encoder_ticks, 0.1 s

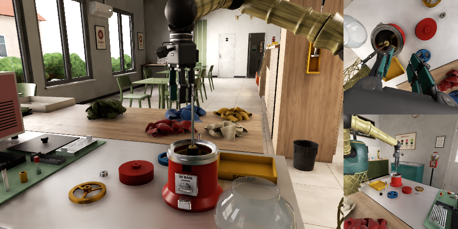R joints 126 41 54 105 -67 -74 39, 726 -198 293, 0 -1 -100, 24 -97 0, 44. Torso joints 678. Base. Camera 903 513 415, -19 -95 -24, -98 20 -2
3478,2518,2658,3248,1287,1206,2488,44,678,0,0,2048

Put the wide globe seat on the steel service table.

3451,2516,2641,3256,1259,1243,2499,44,677,0,0,2048
